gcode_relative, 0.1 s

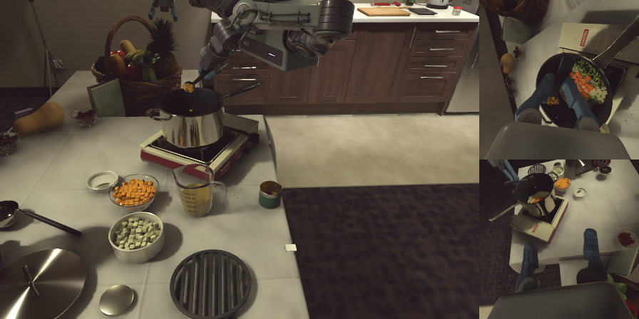R 341 -245 389, 41 70 -59, 89 -45 9, 72. L 362 114 298, 7 -63 -77, -37 70 -61, 12. Base. Camera 816 1002 669, -45 -69 -57, -84 54 1

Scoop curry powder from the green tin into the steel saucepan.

T2 G91 G1 X1.2 Y3.4 Z0.7 A-4.2 B1.3 C0.0 S0.0
